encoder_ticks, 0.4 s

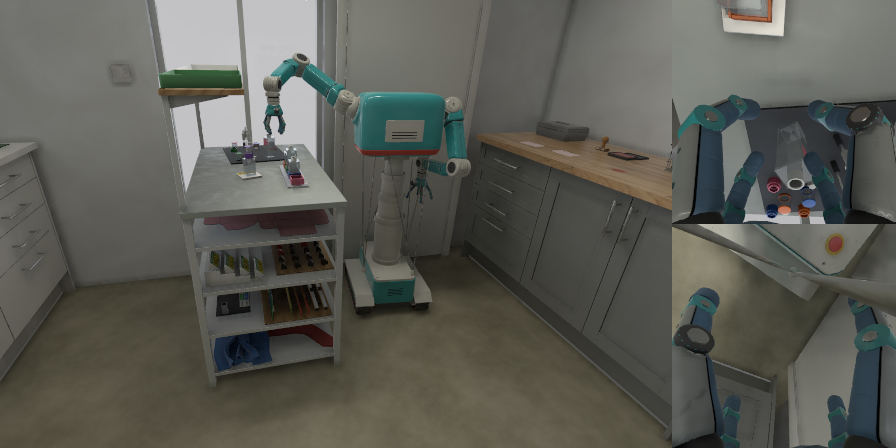R joints -34 7 -26 122 -6 -87 28, 130 -214 579, -1 0 -100, 98 -21 -1, 126, tips 0 -73 123, 72 0 123, 0 72 123, -72 0 123. L joints 123 68 84 114 62 72 -11, -47 626 1010, 0 0 -100, -82 57 0, 57, tips 0 35 123, 35 0 123, 0 -35 123, -35 0 123. Torso joints 389. Base. Camera -1876 575 1356, 90 -13 -42, -13 -99 2
1664,2128,1754,3434,1977,1061,2370,126,0,-73,123,72,0,123,0,72,123,-72,0,123,3452,2823,2999,3346,2749,2864,1921,57,0,35,123,35,0,123,0,-35,123,-35,0,123,389,0,0,2048

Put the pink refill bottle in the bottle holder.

1664,2128,1754,3434,1977,1062,2370,126,0,-73,123,72,0,123,0,72,123,-72,0,123,3450,2730,3116,3306,2738,2835,1898,57,0,35,123,35,0,123,0,-35,123,-35,0,123,389,0,0,2048
